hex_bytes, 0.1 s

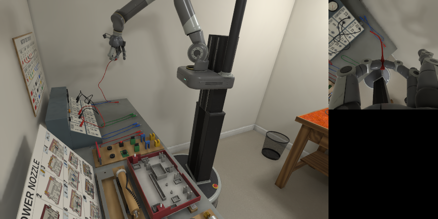R -350 230 1305, -21 96 19, 29 -12 95, 4, tips 0 -16 158, 30 100 174, 0 11 161, -30 94 176. Base. Camera 609, 3 43 90, 100 -6 0

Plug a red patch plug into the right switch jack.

83A80B6E27DE7A782BFFF8008008008007EF80B800800800800800800800800800
